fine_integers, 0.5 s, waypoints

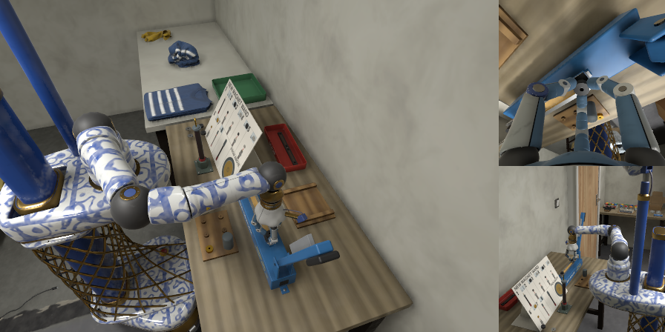R 488 -309 867, 0 -1 -100, -92 -39 0, 19, tips 0 -18 146, 15 8 145, -15 9 145. Base. Camera 294 -781 1642, 20 70 -69, 95 -30 -2
48771,-30901,86723,26188,-17259,125,1919,0,-1779,14552,1524,845,14530,-1526,870,14520,0,0,0

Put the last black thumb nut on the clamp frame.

48792,-30887,86950,29101,-11749,123,2457,0,-1994,14534,1835,962,14510,-1708,984,14529,12,-11,-1
